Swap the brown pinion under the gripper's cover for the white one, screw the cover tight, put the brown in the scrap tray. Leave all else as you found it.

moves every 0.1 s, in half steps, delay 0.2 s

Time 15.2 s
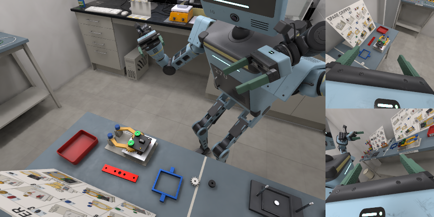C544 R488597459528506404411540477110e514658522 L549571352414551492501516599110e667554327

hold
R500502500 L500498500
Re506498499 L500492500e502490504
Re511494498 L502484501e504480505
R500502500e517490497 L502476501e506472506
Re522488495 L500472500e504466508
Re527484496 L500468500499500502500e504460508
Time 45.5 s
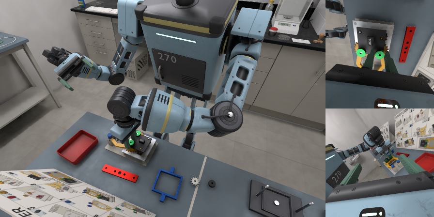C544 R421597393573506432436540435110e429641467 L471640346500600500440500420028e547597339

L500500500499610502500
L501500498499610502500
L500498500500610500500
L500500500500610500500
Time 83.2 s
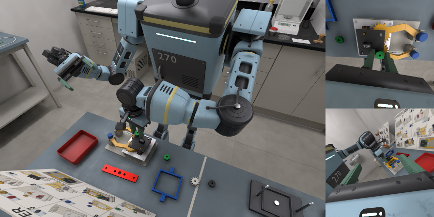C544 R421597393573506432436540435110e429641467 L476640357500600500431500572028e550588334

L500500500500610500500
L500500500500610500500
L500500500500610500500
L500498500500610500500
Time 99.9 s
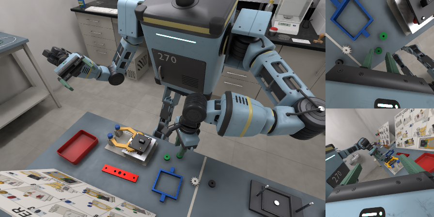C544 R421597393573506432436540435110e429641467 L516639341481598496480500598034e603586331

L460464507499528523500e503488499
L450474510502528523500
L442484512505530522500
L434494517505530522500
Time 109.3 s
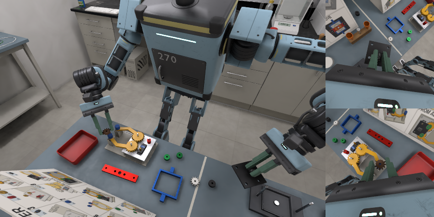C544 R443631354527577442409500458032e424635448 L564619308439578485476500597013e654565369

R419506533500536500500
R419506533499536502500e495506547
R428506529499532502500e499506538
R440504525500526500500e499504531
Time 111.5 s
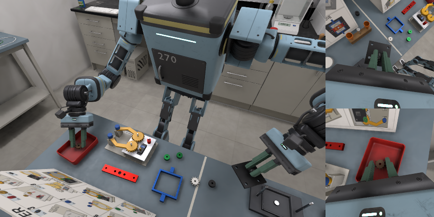C544 R415651347501576435400500499032e427638453 L564619308439578485476500597013e654565369

hold
R500500500
R500500500500500500511
hold
R500498500
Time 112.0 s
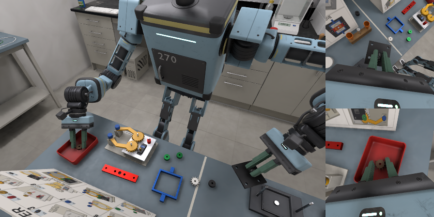C544 R415652347501576435400500499032e427638454 L564619308439578485476500597013e654565369

hold
R500494500
R499472504500498500500
R501444510500496500500
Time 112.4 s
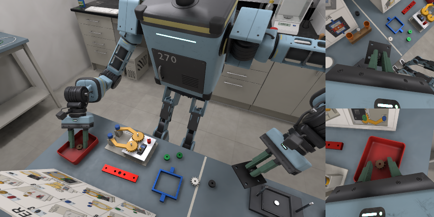C544 R415651347501576435400500499043e427638454 L564619308439578485476500597013e654565369

R503420521500492500500
R511406527500488500500e472476489
R540416516502484501500e483482475
R573436498503482499500e500488460
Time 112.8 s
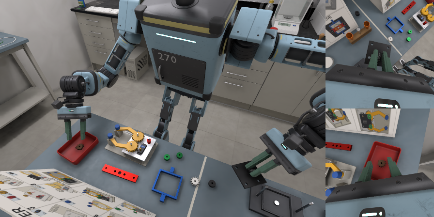C544 R416635351504576435400500494043e422634452 L564619308439578485476500597013e654565369

R595468479501484498500e518498454
R603488467500486500503e529504452
R607500465500486500500e537508450
R607498465500488500500e543504449
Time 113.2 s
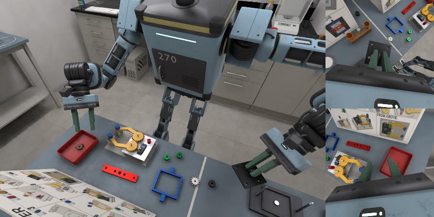C544 R435627348512577437402500482046e424633443 L564619308439578485476500597013e654565369

R608500463501488498500e545502450
R607500465501486498500e535494451
R607502465500486500500e533492453
R605498464500488500500e537488450
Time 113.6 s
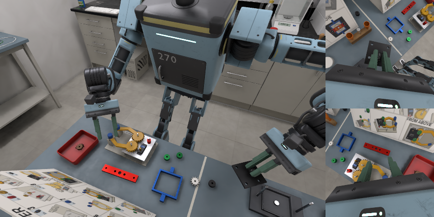C544 R455626341517577439404500473046e432633435 L564619308439578485476500597013e654565370

R607498465500486500500e526478450
R607500465500486500503e530478450
R604502465500488500500
R607500465500488500500
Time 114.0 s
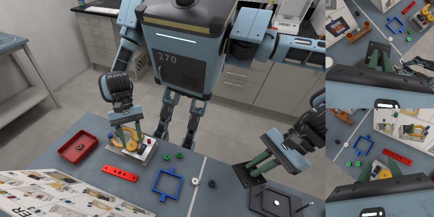C544 R479626333523577441407499464047e438630424 L564619308439578485476500597013e654565370

R607498465500486500500
R606498467501486498500e537464450
R608498466499486497500e519446446
R606504467498486499500e519440446
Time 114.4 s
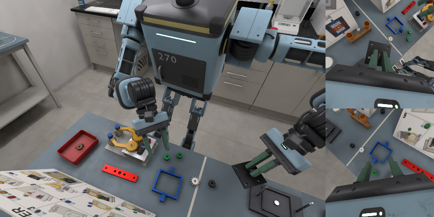C544 R505627325529578444411500454049e451624410 L564619308439578485476500597013e654565369

R597522468500486500500e527450455
R587544473500484500500e523456465
R556560484501486498500e509476482
R522566493501488498500
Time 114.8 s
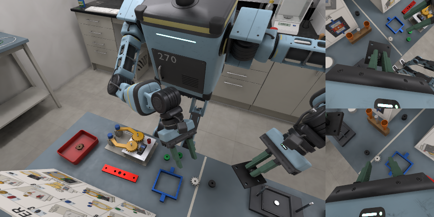C544 R525630319534578447416500446049e455614402 L564619308439578485476500597013e654565369

R506552499
R502526501
R499510502498498499500
hold
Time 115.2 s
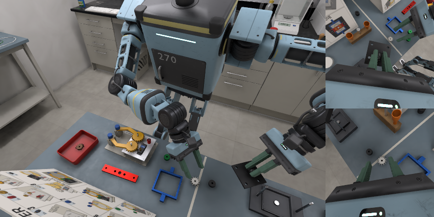C544 R530642317538578450420500440049e458613400 L564619308439578485476500597013e654565369

R498500499500500500500
hold
R500500500
hold
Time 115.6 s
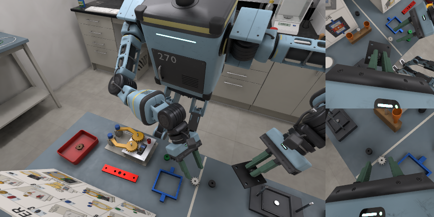C544 R530642317538578450420500439049e457613401 L564619308439578485476500597013e654565370

hold
R505514489500502500496
R510530478500502500494
R511538479500502500500 L500500500
R509536487
R504530493
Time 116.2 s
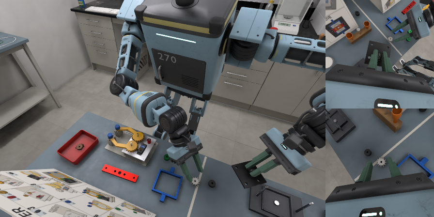C544 R531647314538578450420500440043e461613400 L564619308439578485476500597013e654565369

R499522497
R500514500
R500506500
R500502500
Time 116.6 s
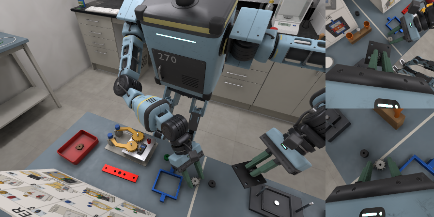C544 R532653313537578449419500441043e463615401 L564619308439578485476500597013e654565369

hold
hold
R500500500500500500497
R500500500500500500460
R500498500500500500460
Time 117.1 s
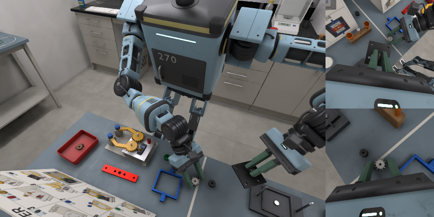C544 R532653313537578449419500441043e463615401 L564619308439578485476500597013e654565369

hold
hold
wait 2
R493472503500494500500
R485444509500486500500
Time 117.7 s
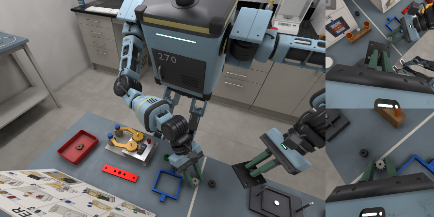C544 R532653313537578449419500441032e463615401 L564619308439578485476500597013e654565369

R469422518500482500500
R455418525503480499500
R436426532503478499500
R420444541500476500500
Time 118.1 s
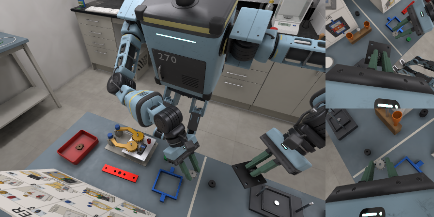C544 R527640316542578453426499433032e456611400 L564619308439578485476500597013e654565370

R409470548500476500500
R403490549500478500500
R402502551501480498500
R404504552503480499500
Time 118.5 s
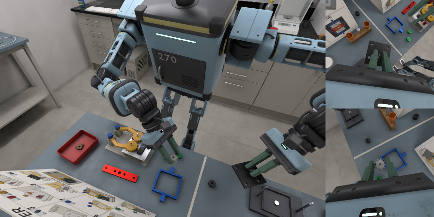C544 R509629325549578461438499421032e439608403 L564619308439578485476500597013e654565370

R402506551502478501500e435506555
R403510549500478500500
R417518543501482498500
R432520534502486501500
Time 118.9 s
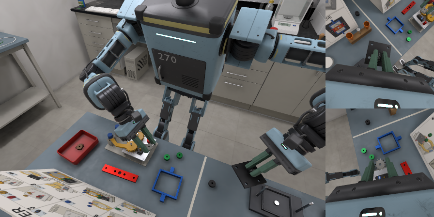C544 R486630337555578470453499412032e419610418 L564619308439578485476500597013e654565370

R456518524502490501500
R478510512
hold
hold
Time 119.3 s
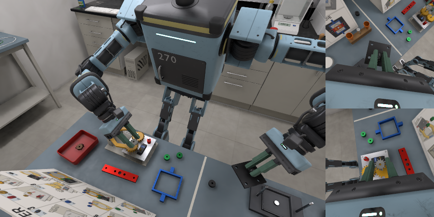C544 R475634342557578474459500409032e414611425 L564619308439578485476500597013e654565369

R500500500
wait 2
R518502490
R535504483
R534510484
R521518490
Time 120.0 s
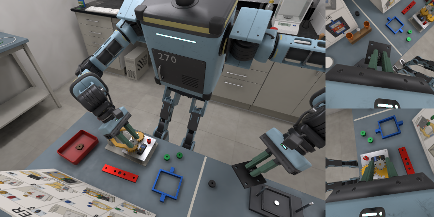C544 R478634341557578475459500409032e416611422 L564619308439578485476500597013e654565370

R509520497
R503516499
R500512500
R500510500
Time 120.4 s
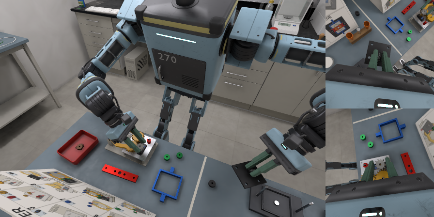C544 R482637339557578475459500409032e418612421 L564619308439578485476500597013e654565369

hold
hold
hold
R500508500
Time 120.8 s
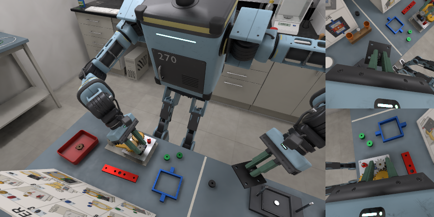C544 R482639339557578474459500409032e418613422 L564619308439578485476500597013e654565369

R500516500
R500516500
R500512500
hold
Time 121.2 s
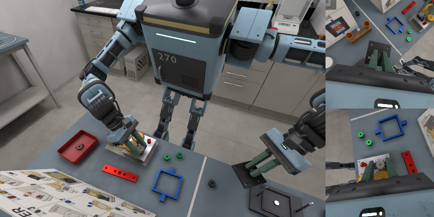C544 R482642339557578474459500409032e418614422 L564619308439578485476500597013e654565369

hold
L468506515500508500500
R500500500500500500510 L434512531500516500500
L414514539500520500500
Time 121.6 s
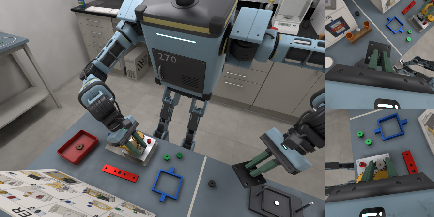C544 R482642339557578474459500409032e419614422 L562619310439578486478500598013e653566368

R500496500 L410514542500522500500
R500476500 L408514545500522500500
R496452502 L410514546500522500500e452532445
R474436514500506500500 L409514543500524500500e444532444
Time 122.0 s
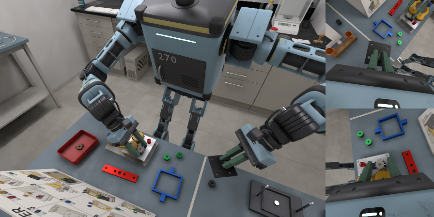C544 R482642339557578474459500409042e418614422 L545622317437578495492500600013e648571360

R450434532502514501500 L410514542500524500500
R430446545502520501500 L410516546500522500500
R419468554502524501500 L410518546500522500500
R412474557500524500500 L409514543500522500500
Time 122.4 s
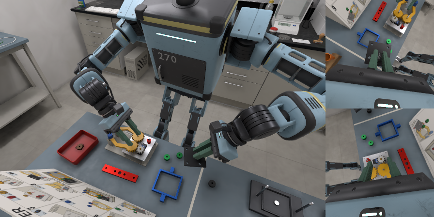C544 R472627345554578469451500413042e410608428 L523626328438578507512500599013e632581345

R412474557500524500500 L409514543500522500500
R412476557502524501500 L412514543500522500500e413524462
R415476557502524501500 L415514542500522500500e412520466
R425480549502522501500 L426512535500520500500e421518474
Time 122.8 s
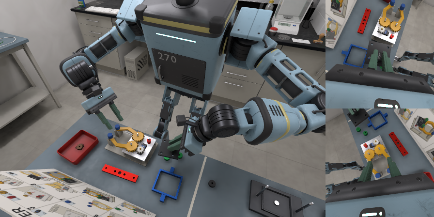C544 R453621358547579460435500424042e398604447 L503629338440578518529500596013e613589336

R438484540502518501500 L440510530500516500500
R461488527502510501500 L462504518500510500500
R480494513500506500500 L482502510
R492498504 L493502503
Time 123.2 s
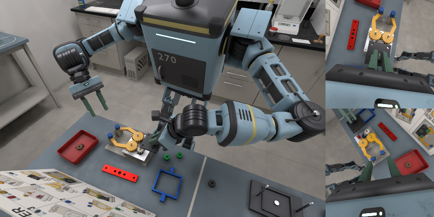C544 R439618367541579454425500433042e393600461 L490631344443578525540500592013e599592332

hold
L500500500
hold
hold
L483500508
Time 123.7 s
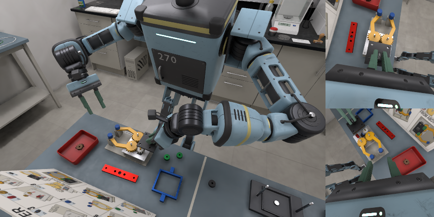C544 R438617367540579454425500434042e393599462 L489632345443578525540500592013e598592332

L466502516
L459504519500502500500
L462506518
L473510511
L487512506
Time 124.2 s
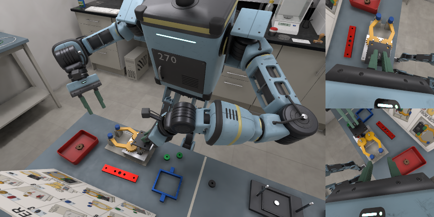C544 R438617367540579454425500434042e393599462 L482632348443578526541500591013e590594331

L496512502
L500512500
L500510500
L500506500
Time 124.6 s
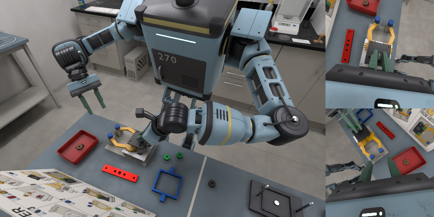C544 R438617367540579454425500434042e393599462 L479635349443578526541500591013e588595331

hold
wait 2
L500502500
L501506498
L501510498
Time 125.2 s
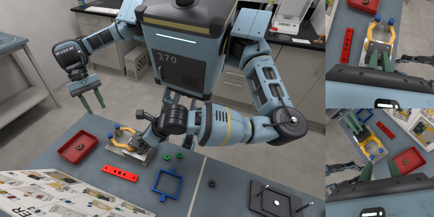C544 R438617367540579454425500434042e393599462 L479636349443578526541500591013e588596331

L500512500
L500512500
L500512500
hold
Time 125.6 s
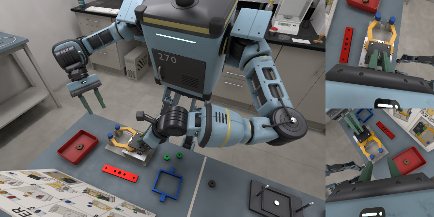C544 R438617367540579454425500434042e393599462 L479638349443578526541500591013e588597332

hold
L500502500500500500511
hold
hold
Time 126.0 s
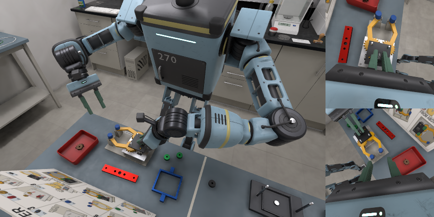C544 R438617367540579454425500434042e393599462 L479639349443578526541500591013e588597332

hold
L500498500498498499500
L500482500498496496500
L503464499497490493500
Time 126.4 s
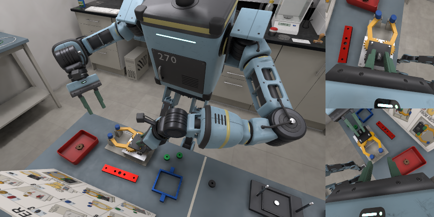C544 R438617367540579454425500434042e393599462 L479639349443578526541500591024e588597332

L508458496496482488500
L517466489495476482504
L526478486497472479500
L537488484500470478503e504468493
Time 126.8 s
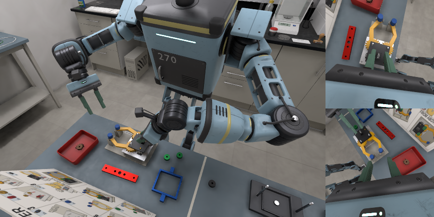C544 R438617367540579454425500434042e393599462 L481632348446583518531500595024e587592330

L546496480500470478500
L550500478498470477503
L551504481498472477500
L549504480500472478503
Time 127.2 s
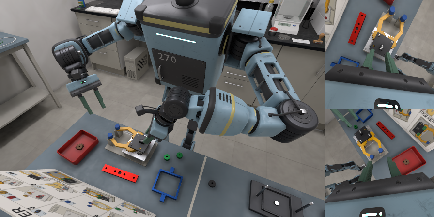C544 R438617367540579454425500434042e393599462 L489630344458590506509498600034e589586329

L545510482500472478500
L540516486500472478500
L534524489503472478500
L524530492504470479500
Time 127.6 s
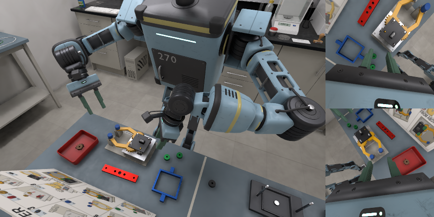C544 R438617367540579454425500434042e393599462 L500632340473596498487499599037e591584328

L518538495504470479500
L514542497507472478500
L509542501508476481500
L504536501505480484500
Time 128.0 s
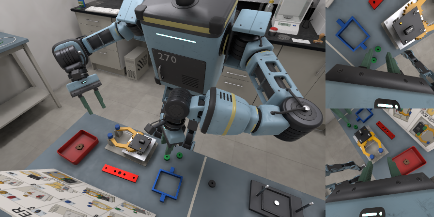C544 R438617367540579454425500434042e393599462 L505638339487599496468500595037e588585328

L502524501504486491500
L502516501502490494500
hold
hold
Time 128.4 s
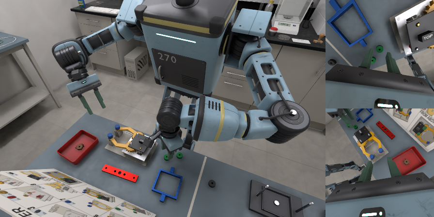C544 R438617367540579454425500434042e393599462 L506646339500600500453500588037e583589329

hold
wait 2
L500514500500500500497
L498528499500500500496
L498534499
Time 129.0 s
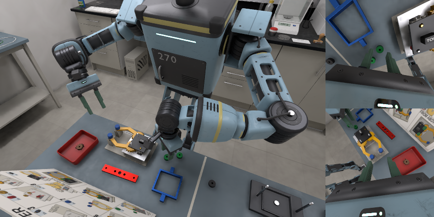C544 R438617367540579454425500434042e393599462 L506646339500600500452501587037e583589329

L500528500
L501522498
L501514498
hold
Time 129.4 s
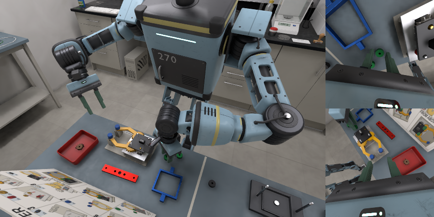C544 R438617367540579454425500434042e393599462 L506653339501600500452501587033e583592330

hold
L500500500500500500467
hold
hold
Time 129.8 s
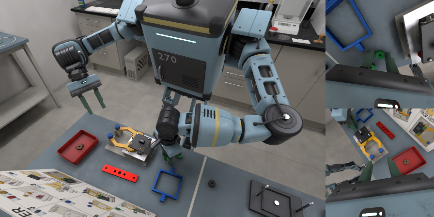C544 R438617367540579454425500434042e393599462 L506654338501600500452501587033e583593330

hold
hold
hold
L500474500500488500500e501484496
L499450502500474500500e503474492
